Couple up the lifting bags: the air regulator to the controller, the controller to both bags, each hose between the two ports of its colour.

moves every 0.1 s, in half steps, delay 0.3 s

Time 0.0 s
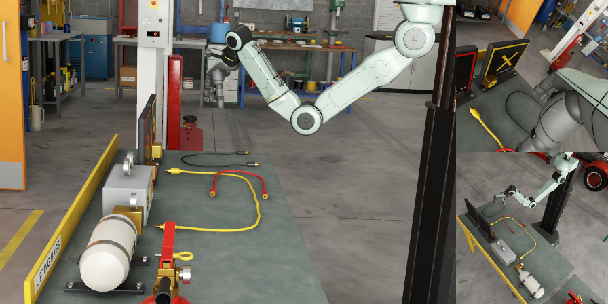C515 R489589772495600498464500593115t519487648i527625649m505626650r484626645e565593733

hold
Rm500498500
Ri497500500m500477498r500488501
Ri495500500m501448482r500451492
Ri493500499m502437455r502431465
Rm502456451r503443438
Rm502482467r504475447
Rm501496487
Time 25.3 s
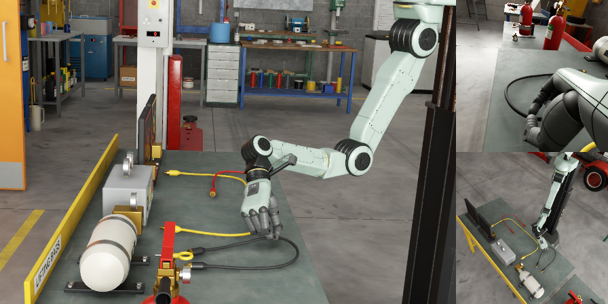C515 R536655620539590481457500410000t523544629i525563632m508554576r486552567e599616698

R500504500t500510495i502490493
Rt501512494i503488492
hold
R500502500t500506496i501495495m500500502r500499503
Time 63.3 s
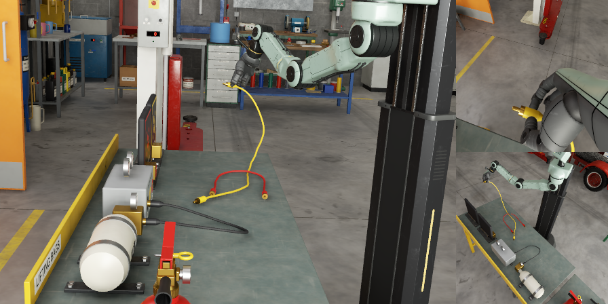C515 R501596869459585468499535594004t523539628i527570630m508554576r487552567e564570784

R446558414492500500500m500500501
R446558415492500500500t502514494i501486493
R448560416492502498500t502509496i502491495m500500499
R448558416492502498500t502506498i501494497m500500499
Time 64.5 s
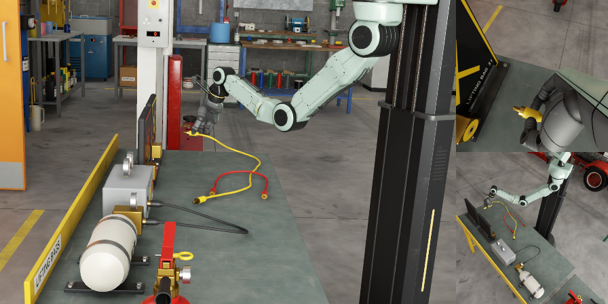C515 R467635812460580456501549587005t523538628i524571631m508554576r487552567e553598751

R468524475498502500500t502510496i502490495
R474518487498502500500t502512495i502488494
R479510494t502510496i501490495
R488504498t503512495i502488494
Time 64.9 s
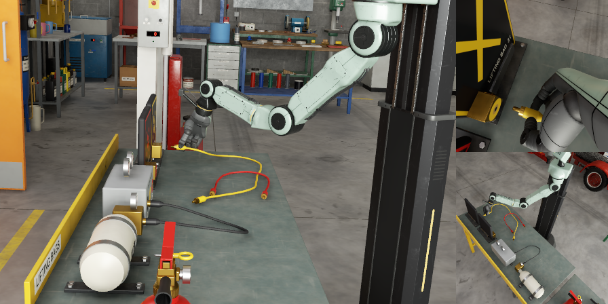C515 R457644800460578453502552585005t523539628i525571631m508554576r487552567e549598747

Rt502511496i502490495
Rt502506498i501493497m500500499
hold
hold
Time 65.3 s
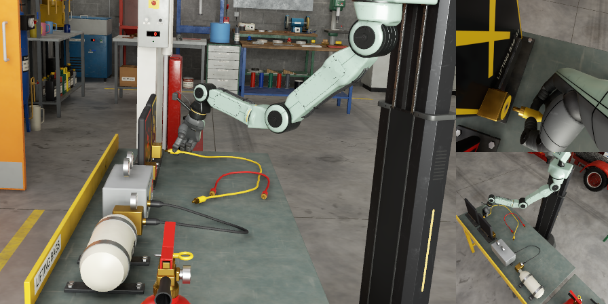C515 R453646799459578452502553585004t523539628i525570630m508554576r487552567e547596747

R494498501501498494500i501493496m500500501
R486496499500494490500
R484496499t502508497
R488498500t501507497
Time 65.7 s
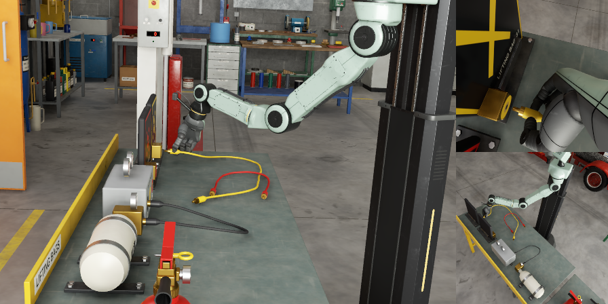C515 R453646799460578452502553585005t523538628i524570631m508554575r487552567e546595747

R490498500
R492498498
R494500499
hold
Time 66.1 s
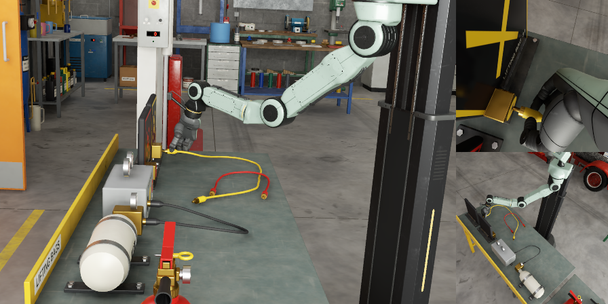C515 R450646799464580451502553585005t523538628i524570631m508554576r487552567e543591749

Rt502508497i501492496
Rt503510496i502491495
R498498500t504514494i503486492r500500501
R495498497t505523488i505479486m500499501
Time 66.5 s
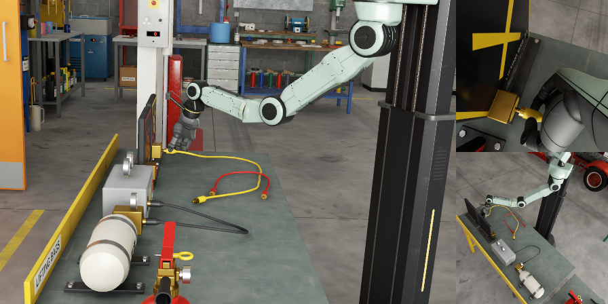C515 R449646799464580451502553585005t522538628i524570630m508554576r487552567e542590749

R489496496t505529483i506473481
R483496492t505530481i506472479
R481496492t505531481i507471479m500501499
R479494492
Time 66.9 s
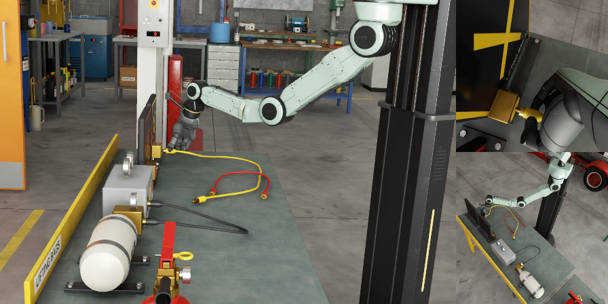C515 R448646798464580451503553585003t523540627i524570630m508553577r487552568e542590749

R476492489t506530482i507470479
R472492488
R474492489
Rt505529481
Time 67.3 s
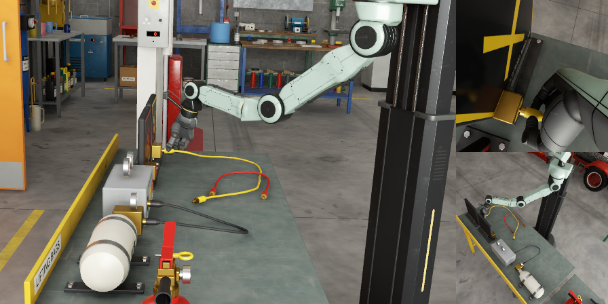C515 R447645798464580451503553585002t522541627i524571630m508554576r487552568e540588749

R478492487
hold
hold
R489496494
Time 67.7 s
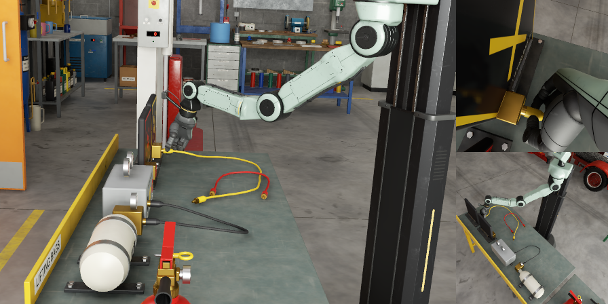C515 R446645798464579451504553584001t520543627i524573630m508554576r487552568e539587749

R498500502
R502502502
R504504503
R504504503
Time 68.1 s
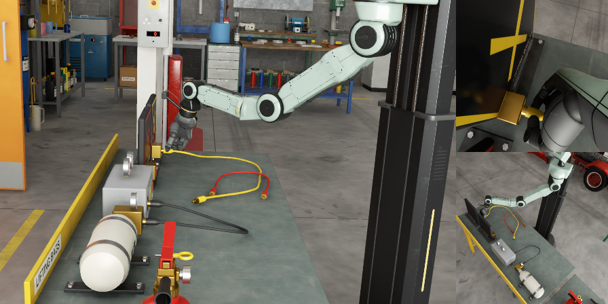C515 R446645798464579451503553585001t520543627i524573630m508554576r487552568e540588749

R504502503
R503502505
hold
hold
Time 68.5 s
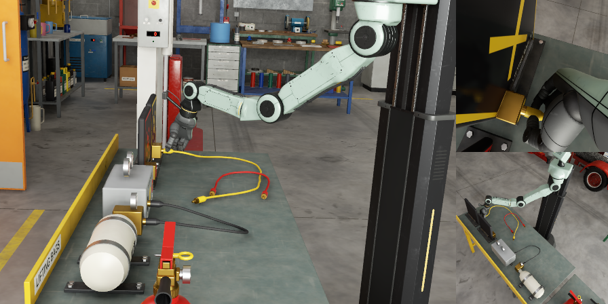C515 R446645798464579451502553585002t521543627i524573630m508554576r487552568e540588749

R502502502t504523486i505475485
Rt502508496i502490496
R502502502t500501500i499500500
R502498500t500501500i499501500
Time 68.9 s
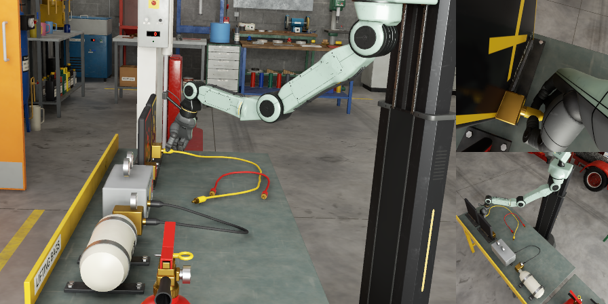C515 R446646798464580451502553585002t521542628i524572630m508554576r487552568e540588749

R512478500502496500500t500501499
R523456497506492501500t500500499i500501499
R531446480508490502500t500497499i500502499
R535450458510486502500t501493501i500505499m500499504r500499503
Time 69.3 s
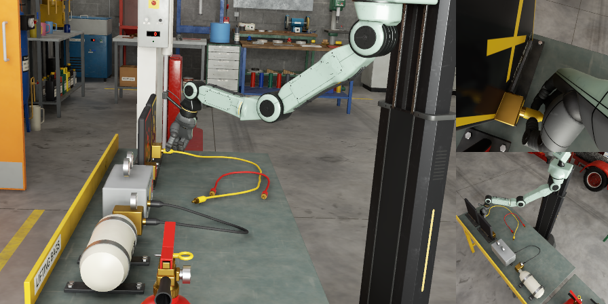C515 R447644799465580451501552585005t521540628i524574631m508554576r487552568e541589749

R535462440510482502500t501491501i499509500m500498508r500499506
R534474425510480502500t501492501m500498509r500499506
R536480413512478502500m500499508r500499506
R540482402513478505500m500500506r500498505
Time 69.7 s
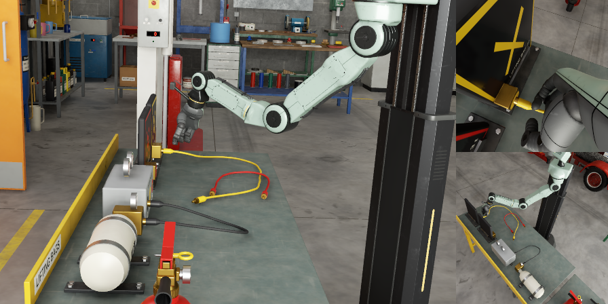C515 R455633791468583455492545589013t521534628i523580630m508553580r487551571e547598743

R542486394513476507500r500498504
R542492392513474507500r500499503
R542496392513474507500
R542500392513476507500
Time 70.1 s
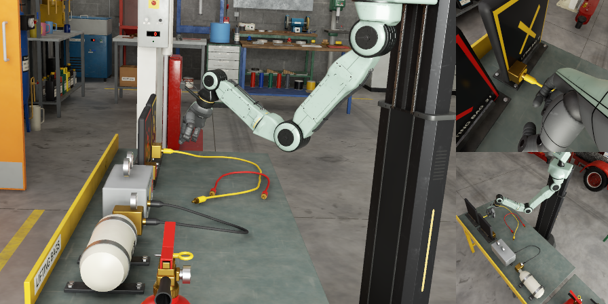C515 R464629771471587459476535591019t522530628i523583630m508552589r487549578e558611729

R544506393513476509500
R544514395513474509500
R544522395511474508500
R542532396510474510500
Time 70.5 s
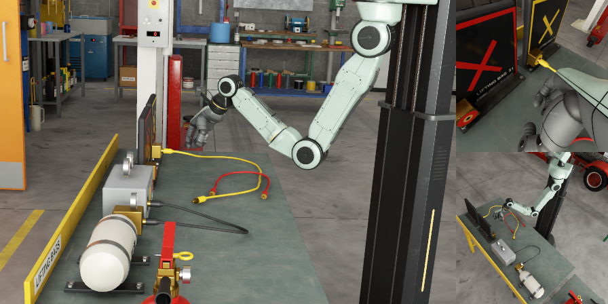C515 R473629748473589464458522588019t522529628i523583630m508552589r487548580e572620716

R540540402510476512500
R539546408510476512500
R535544419508478512500
R528540434504482509500
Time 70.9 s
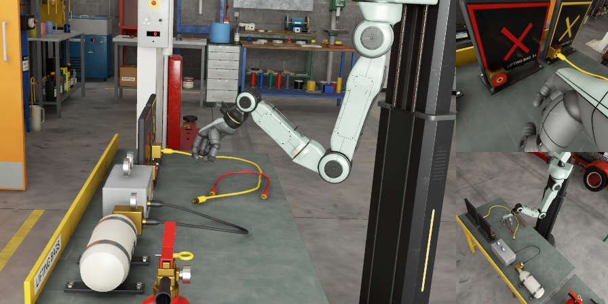C515 R483636726472590468441510580019t522529628i523583630m508552589r487548580e593626705

R523532448503486507500
R516526460503490505500
R511518474501494504500
hold
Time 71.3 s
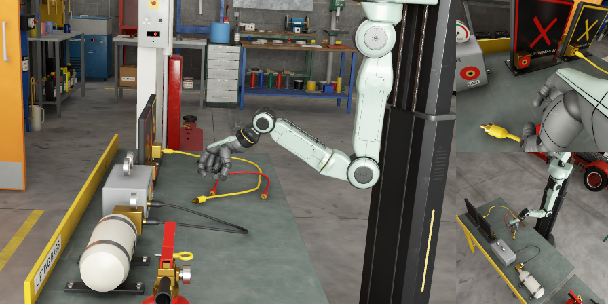C515 R490645710470590469429501571019t522529628i523583630m508552589r487548580e610626702

hold
hold
R500500500
R495502495
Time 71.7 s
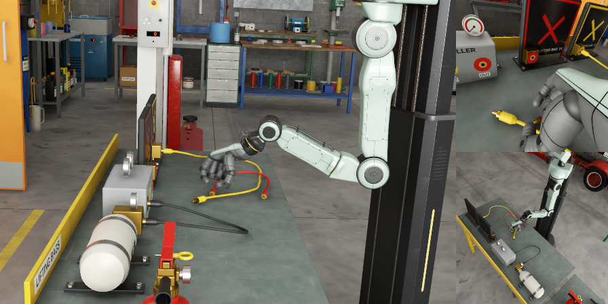C515 R491647707469590469428500569019t522529628i523583630m508552589r487548580e614626702

R485506485
R476512477500502500500
R471520472
R471526472
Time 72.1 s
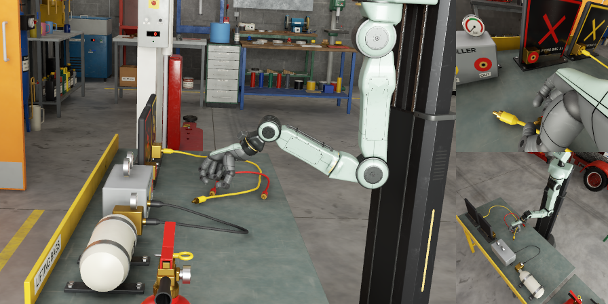C515 R489647706469590469428500569019t522529628i523583630m508552589r487548580e613626702

R476530477
R483528484
R491524492
R496520497
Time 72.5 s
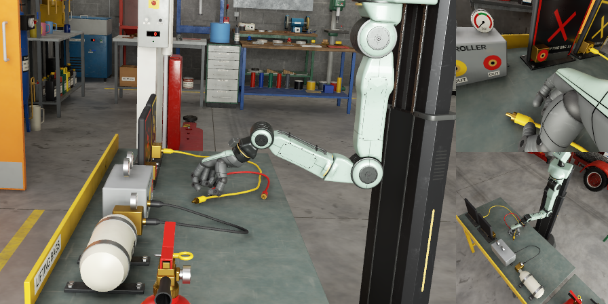C515 R483653700469590469429500570019t522529628i523583630m508552589r487548580e608626702

R500516500
R500512500
R500506500500502498500
hold
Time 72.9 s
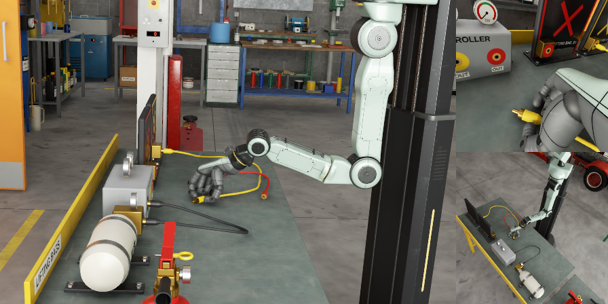C515 R482657699469590469429500570019t522529628i523583630m508552589r487548580e608626703

Rt501500501
hold
hold
Rt500502500i500497500
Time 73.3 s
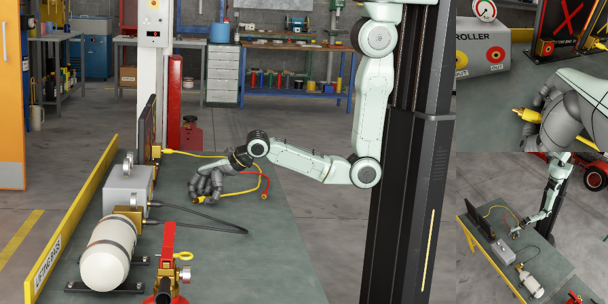C515 R482658699470590469429500571019t522529628i523583630m508552589r487548580e607626703

Rt499505500i500495500
hold
Ri500496500
Ri500496500
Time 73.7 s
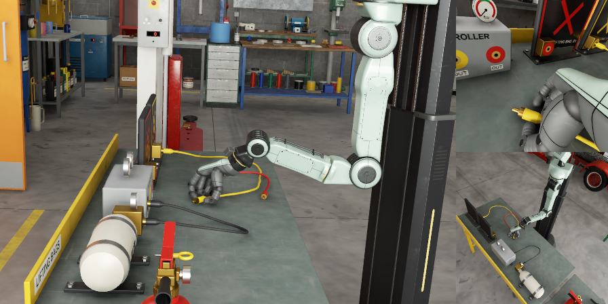C515 R482658699470590469429500571016t523531628i523580630m508552589r487548580e607626703

Ri500496500
Rt500503500i501496500
Rt500504500i501495500
hold
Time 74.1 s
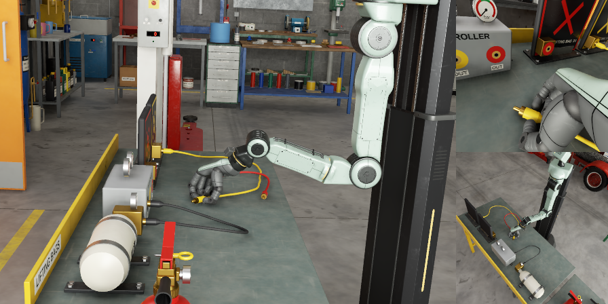C515 R482658699470590469429500571010t523534628i524575630m508552589r487548580e607626703

Rt499499500i500498500
Rt500504498i501496497m500500499r500500499
Rt501511495i502490494m500500496r500500496
Rt501517493i502485492
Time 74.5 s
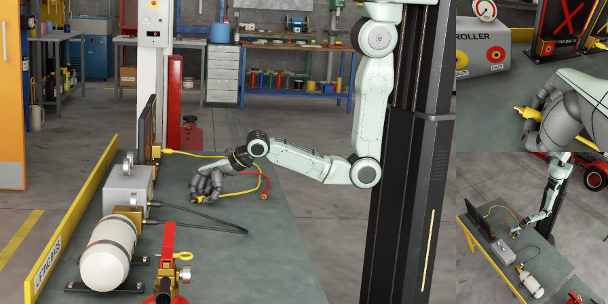C515 R482658699470590469429500571007t523536628i524572631m508552589r487548580e607626703

Rt501515494i502486493m500500496r500500496
R500494500498500500500t501516494i503485493m500500496r500500497
R500478500496504497500m500500496r500500497
R495460495493512493500t501512495i502488494m500500496r500501497
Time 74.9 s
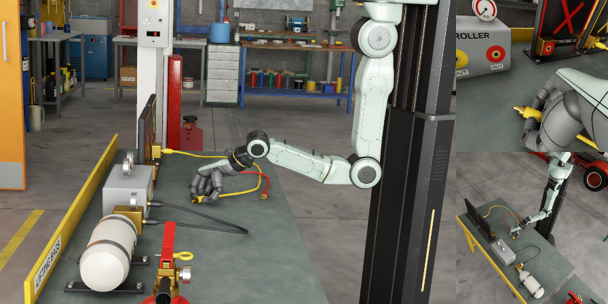C515 R482658699470590469429500571004t523539627i524570629m508552585r487548575e607626703

R487452483485522485500t502509497i501491496m500500496r500501497
R479454471478532479500t502511496i501490495m500500496r500501497
R470462457472536478500t503513494i503488493m500501497r500501497
R464472448470538478500t503514493i503486492m500501498
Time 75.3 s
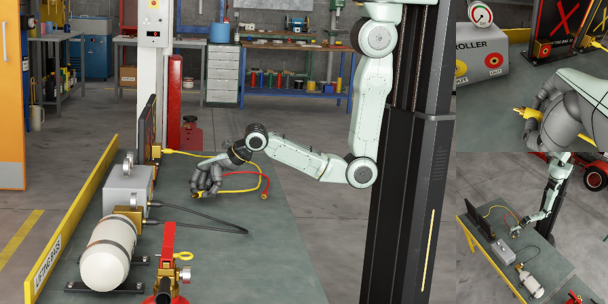C515 R481651697472590466436509577004t521539628i524570630m508552579r487549571e601626702

R463484443468540479500t503516492i503485491m500501499r500501498
R461490443465540481500r500502499
R460496445464540485500
R461500449466538489500
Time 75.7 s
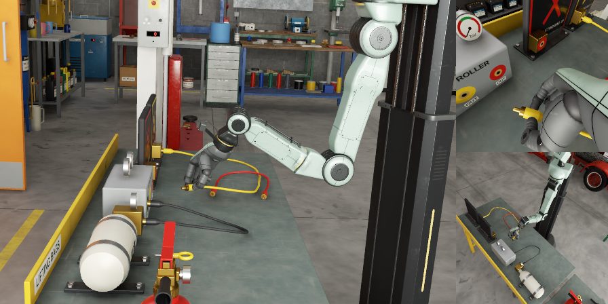C515 R474645686474585454464536586004t522539628i526570630m508553576r487551568e581623699

R464504458469532492500
R469504471475524495500
R475506483480520498500
R480508490486514499500
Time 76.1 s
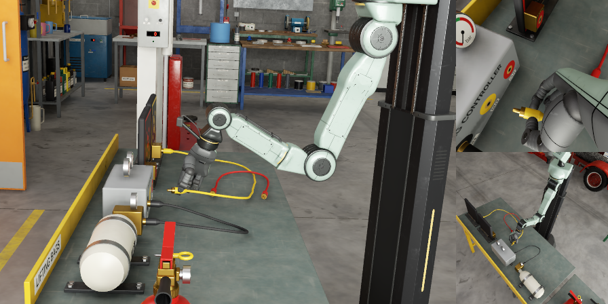C515 R464644673466573441495562578003t521539627i527570630m508554576r487552568e568619696

R481506494492510500500t504512495i500488493m500501499r500500499
R486504497496506499500t504507497i499492496
R494504501498502500500t504506498i500494497
hold
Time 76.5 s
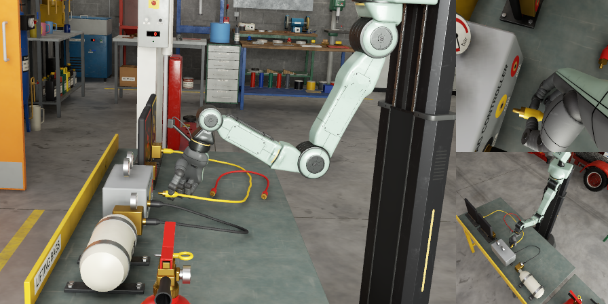C515 R460645671460567438503569573004t521539627i526570630m508554576r487552567e565618696

Rt502507498
hold
R498500500500498502500
R493498496499492504500
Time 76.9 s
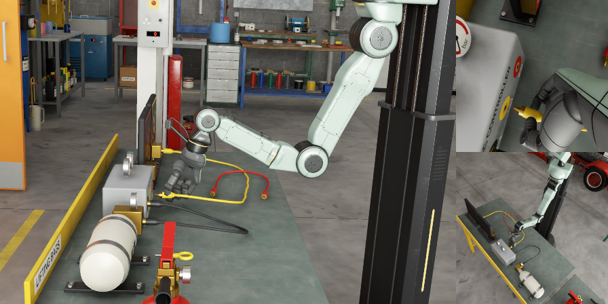C515 R459646671460567437504569572005t523538628i525571630m508555575r487552567e564618696

R488496498501490506500
R488498500
R490500500
R490500498
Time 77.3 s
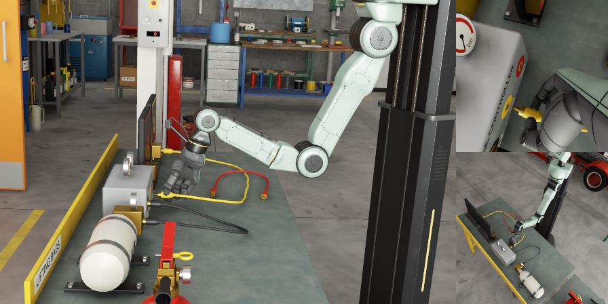C515 R457645671461566436498569572005t523538628i525571630m508555575r487552567e564618696

R490498500
R490498500
R492500500
hold
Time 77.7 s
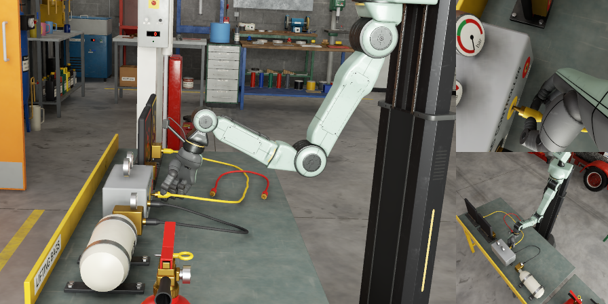C515 R455645671461566436498569572005t523538628i525571630m508555575r487552567e562617696

Rt502509496i501492496r500500501
Rt502510496i501490495
Rt503512495i502489494
R496498497t503519491i503482490m500499501r500499501
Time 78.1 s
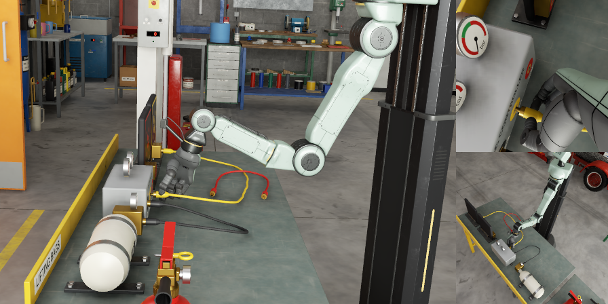C515 R454645671461566436498569572005t523538628i525571630m508555575r487552567e562617696

R491498496t505528483i506474482m500499502
R485496493t505530482i505471479m500500501
R479490492t506530482i504470478r500500499
R479492492t505530482i506470479m500500499
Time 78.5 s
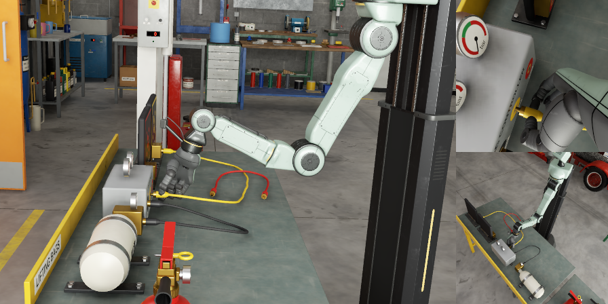C515 R454646671461566436498569572003t523540627i527571630m508554576r487551568e561616696

R477492491
R473490490t504529482
R472490488
R476490489
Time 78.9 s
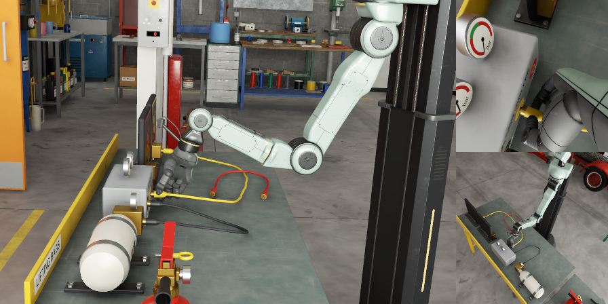C515 R452645670461566436499569572002t522542627i524572630m508554576r487551567e559615695

R478490489500498502500
hold
hold
R489496496
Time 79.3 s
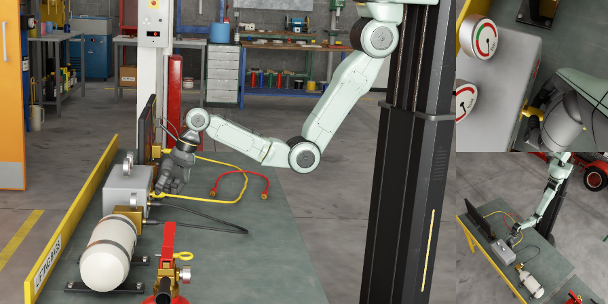C515 R451645670461566436500569572001t520544626i524574630m508554576r487551567e557614695

R496500499
R502502502
R504504503
R504504503
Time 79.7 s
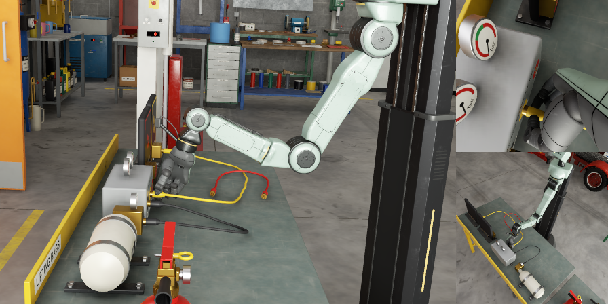C515 R451645670460566436499570572001t520544626i524574630m508554576r487551567e558615695

Rt505524485i506470481
Rt506527482i507468478
R502502502
R502502500t504522487i505475485
R500502500t501508496i501490496
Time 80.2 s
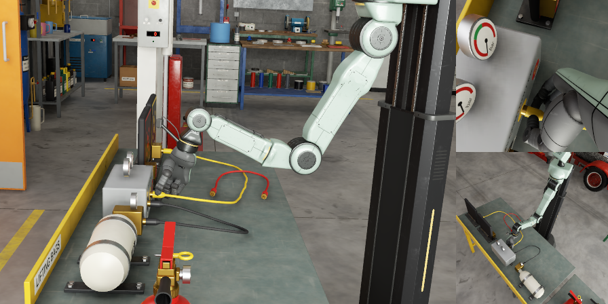C515 R451645670461566436498569572001t521543627i524573630m508554576r487551567e559615695

Rt500499500i500500501
Ri500501500
R502496500500498500500
R514476511504492501500t500501499i500501499
R529454526508484502500t500498499i500502499
